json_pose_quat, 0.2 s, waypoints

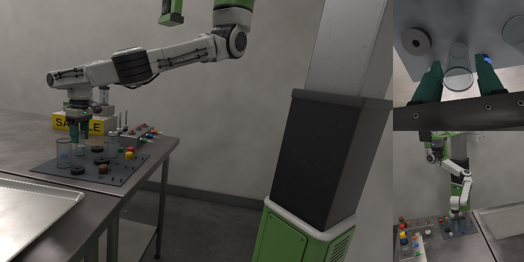R 616 453 79, 0 0 -100, -76 65 0, 50. Base. Camera -314 545 373, 79 -56 -24, -55 -83 12
{"arm": {"position": [0.616, 0.453, 0.079], "rotation": [0.001, -0.417, 0.909, 0.000], "gripper": 0.050}, "base": [0.000, 0.000, 0.000]}

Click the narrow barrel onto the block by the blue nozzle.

{"arm": {"position": [0.616, 0.452, 0.079], "gripper": 0.022}}
